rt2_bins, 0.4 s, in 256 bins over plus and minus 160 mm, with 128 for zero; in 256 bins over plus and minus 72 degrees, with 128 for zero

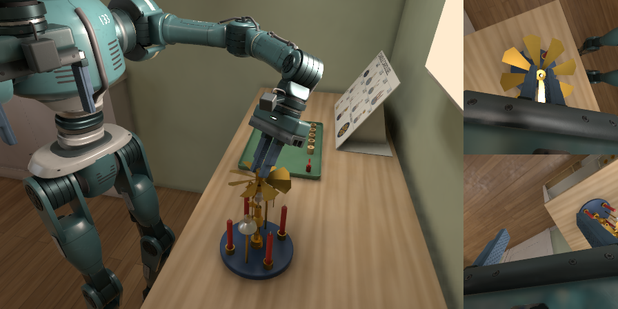R 362 -229 404, 0 0 -100, 0 100 0, 110. L 565 39 236, -14 -45 -88, -96 28 1, 14. Base. Camera 815 -423 598, -48 70 -53, 83 56 -1

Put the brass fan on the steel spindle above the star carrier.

0 128 128 128 128 128 128 0 128 129 122 128 128 128 255 128 128 128
